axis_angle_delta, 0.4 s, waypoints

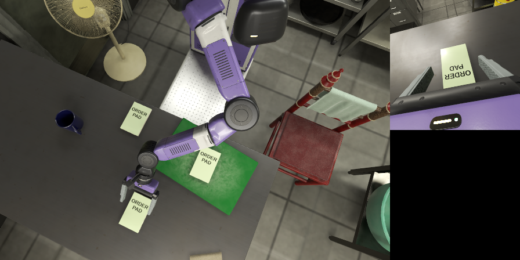R 937 55 941, 74 1 -68, 1 -100 0, 110. Camera 785 236 1928, -22 -9 -97, -41 91 1

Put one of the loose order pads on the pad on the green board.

position: 3.8 0.3 -5.2; rotation: -0.23 -0.07 -0.97 0.2
